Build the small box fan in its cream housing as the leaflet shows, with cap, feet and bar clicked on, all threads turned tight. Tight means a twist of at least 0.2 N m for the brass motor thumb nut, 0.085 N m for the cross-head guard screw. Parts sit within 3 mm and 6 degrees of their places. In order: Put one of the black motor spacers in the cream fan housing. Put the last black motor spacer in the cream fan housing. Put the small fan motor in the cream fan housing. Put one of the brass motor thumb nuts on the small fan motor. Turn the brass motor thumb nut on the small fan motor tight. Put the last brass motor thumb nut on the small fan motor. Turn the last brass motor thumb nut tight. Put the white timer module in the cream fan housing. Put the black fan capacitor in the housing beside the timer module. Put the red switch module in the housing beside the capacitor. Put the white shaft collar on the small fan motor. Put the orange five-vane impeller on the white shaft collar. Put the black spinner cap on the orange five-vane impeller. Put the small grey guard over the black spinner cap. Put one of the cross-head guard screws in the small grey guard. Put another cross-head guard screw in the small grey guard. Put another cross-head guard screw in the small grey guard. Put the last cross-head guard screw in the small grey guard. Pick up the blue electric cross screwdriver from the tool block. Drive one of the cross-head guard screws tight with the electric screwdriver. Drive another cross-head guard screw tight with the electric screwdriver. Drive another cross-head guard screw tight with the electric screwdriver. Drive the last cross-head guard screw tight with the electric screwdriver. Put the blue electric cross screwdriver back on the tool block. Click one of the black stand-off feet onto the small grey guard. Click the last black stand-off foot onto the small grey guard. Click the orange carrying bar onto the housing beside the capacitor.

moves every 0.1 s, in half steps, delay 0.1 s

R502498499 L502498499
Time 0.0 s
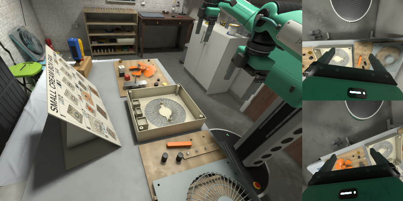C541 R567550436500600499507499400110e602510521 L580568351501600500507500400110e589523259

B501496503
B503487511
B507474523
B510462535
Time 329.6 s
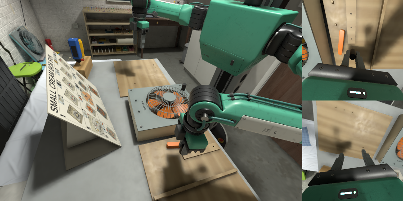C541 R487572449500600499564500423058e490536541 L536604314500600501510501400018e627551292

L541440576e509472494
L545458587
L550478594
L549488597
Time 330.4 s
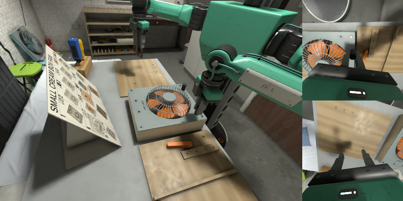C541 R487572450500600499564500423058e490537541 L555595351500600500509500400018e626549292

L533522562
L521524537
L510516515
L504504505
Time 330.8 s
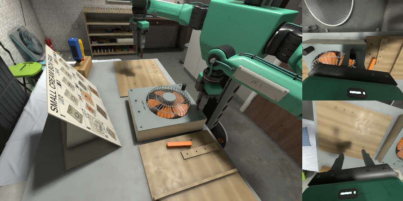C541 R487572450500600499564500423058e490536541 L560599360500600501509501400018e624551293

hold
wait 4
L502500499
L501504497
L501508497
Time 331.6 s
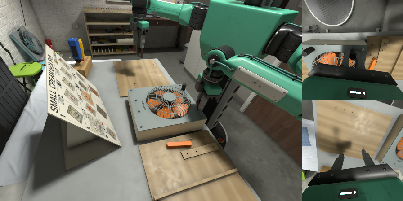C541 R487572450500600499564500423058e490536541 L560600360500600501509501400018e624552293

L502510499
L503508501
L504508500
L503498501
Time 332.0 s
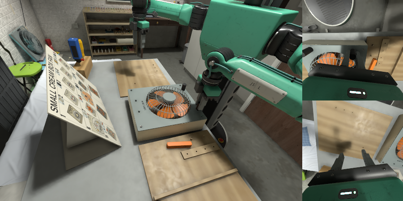C541 R487572450500600499564500423058e490536541 L560601360500600501509501400018e624552293

hold
L502498499
hold
hold
hold
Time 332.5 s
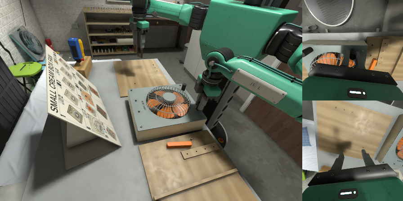C541 R487572450500600499564500423058e490536541 L560601360500600501509501400018e624552293

L504500499
L506502500
hold
L503500501
L503500501
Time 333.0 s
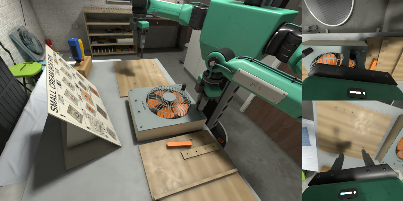C541 R487572450500600499564500423058e490536541 L560601360500600501509501400018e625552293

L501500502
L500500500
hold
L499498498
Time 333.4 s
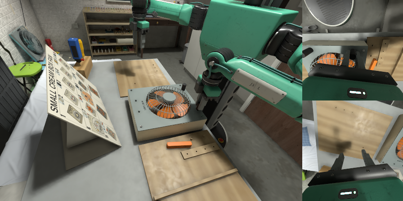C541 R487572450500600499564500423058e490536541 L560601360500600501509501400018e624553293

L501498497500500500500
L503498497
L503498497
L503500497
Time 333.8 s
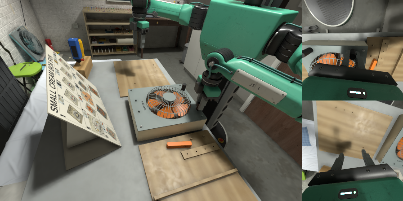C541 R487572450500600499564500423058e490536541 L560601360501600501509501400018e625553293

L504504499
L502508499
L503512501
L503508501
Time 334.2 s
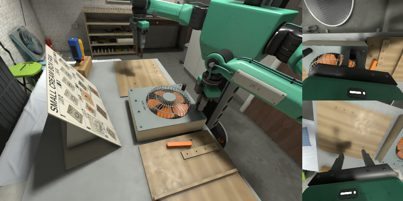C541 R487572450500600499564500423058e490536541 L560602360501600501509501400018e625553293

L503498501
hold
hold
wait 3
L502500499
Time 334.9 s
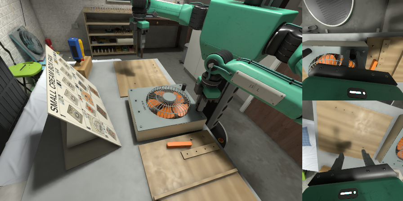C541 R487572450500600499564500423058e490536541 L560603360501600501509501400018e625553293

L502504499
L502508499
L502514499
L502518499
L502522499
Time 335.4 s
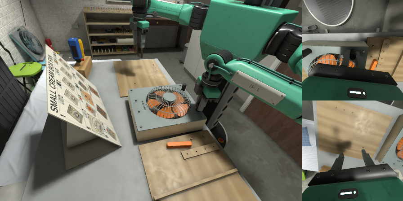C541 R487572450500600499564500423058e490536541 L560603360500600501509501400018e625554293

L502526499
hold
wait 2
L502518499
L502510499
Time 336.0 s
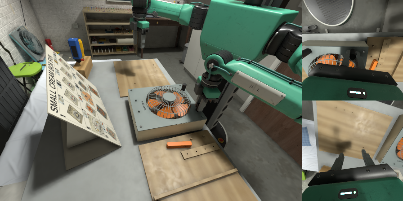C541 R487572450500600499564500423058e490536541 L560603360500600501509501400018e625554293

L502504499
L502498499
hold
L502496499
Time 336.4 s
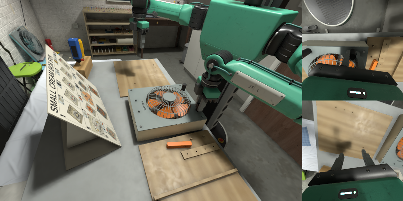C541 R487572449500600499564500423058e490536541 L560603360500600501509501400018e625554293

hold
hold
L503498501500500500500
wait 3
L503498501500500500510
hold
hold
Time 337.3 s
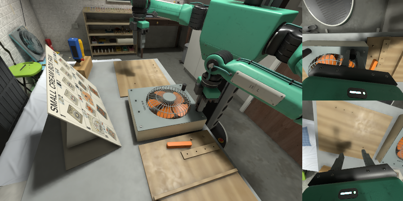C541 R487572449500600499564500423058e490536541 L560603360500600501509501400028e625554293

hold
L502494499
L502476499
L500462494
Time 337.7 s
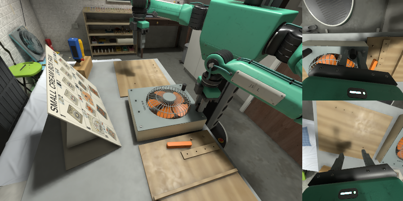C541 R487572449500600499564500423058e490536541 L560601360500600501509501400028e625553293

L492458484
L479466463
L459478434
L446490414
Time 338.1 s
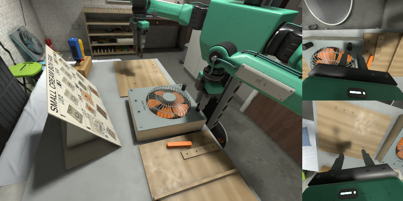C541 R487572450500600499564500423058e490536541 L555594352500600501509501400028e626549292

L441498405
L442508407500500500500
L443526411e490502502
L451548420
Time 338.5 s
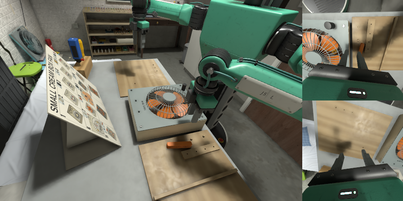C541 R487572450500600499564500423058e490537541 L542596333501600501509501400028e626549292

L464572441
L478580461498502501500
L491570482
L498546494
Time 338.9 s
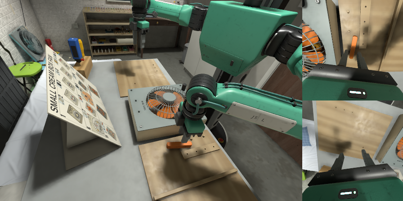C541 R487572449500600499564500423058e490537541 L536611324501600501509501400028e624555293

L501520502
hold
L503498501
hold
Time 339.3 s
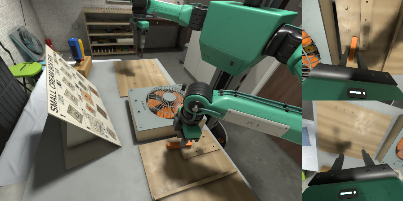C541 R487572450500600499564500423058e490537541 L536614324500600501509501400028e624556294

hold
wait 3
Re499492498 L501514502e495500504
L499528503500502500500
L501532502
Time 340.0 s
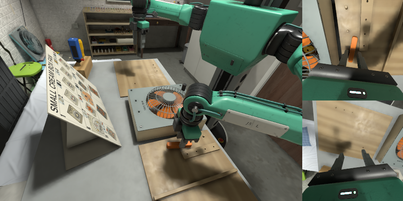C541 R487572449500600499564500423058e490536541 L536616324500600501508501400028e624556294

L503530501
L502514499
L503504501
hold
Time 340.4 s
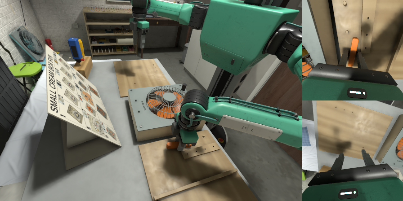C541 R487572449500600499564500423058e490536541 L536620324500600501508501400028e624558294

L503498501501500502472
hold
hold
hold
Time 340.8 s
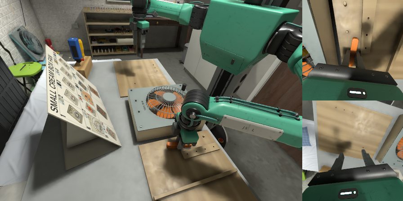C541 R487572450500600499564500423058e490536541 L536620324500600501508501400017e624558294

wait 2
L503482501
L500462500
L498436501
L495418504500502500500
L488404513500508500500
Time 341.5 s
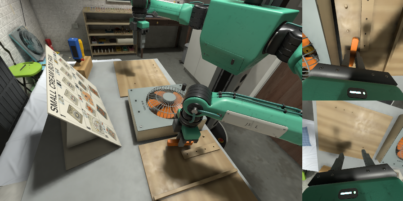C541 R487572449500600499564500423058e490536541 L535611324500600501508501400017e624554294

L475404523500520500500e461456505
L457420538499540498500e437458514
L439444552499558498500
L426472564500568500500
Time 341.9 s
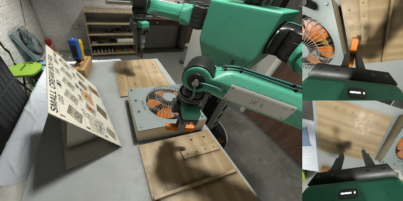C541 R487572450500600500564500423058e490536541 L529594330500600501487501401017e612546296

L421490566501568502500
L421498568501568502500
L421498568501568502500
L420500570499568503500e413488558
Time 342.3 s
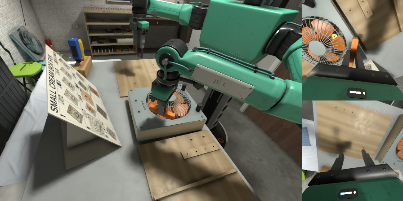C541 R487572450500600499564500423058e490536541 L512592344501600501441502419017e594546306

L421504568499568503500
L428516563501566502500
L439530552500560500500
L461538533501548502500
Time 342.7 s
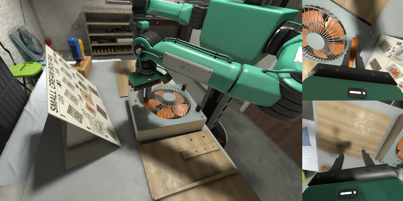C541 R487572450500600499564500423058e490536541 L496594358501600501411501455017e578545319

L482534516501532502500
L499520503501516502500
hold
hold
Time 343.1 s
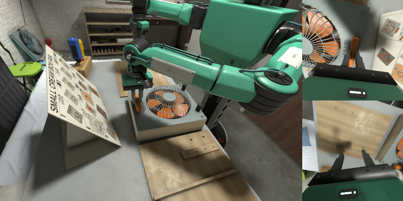C541 R487572449500600499564500423058e490536541 L492600361501600501403501474017e576548321

hold
hold
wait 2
L504500500
L505504502498498501500
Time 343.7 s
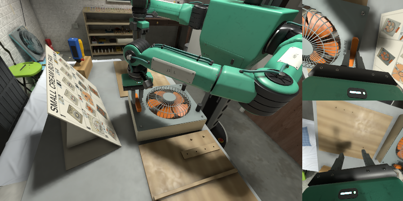C541 R487572450500600499564500423058e490536541 L492600361501600501403501474017e576548321

L505508502
L503508501
L502508499
L502508499
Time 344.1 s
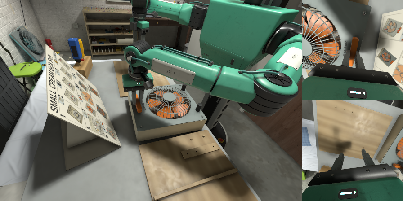C541 R487572450500600499564500423058e490536541 L492602362500600500404500473017e577549321

L503512501
L503512501
L503506501
L503498501
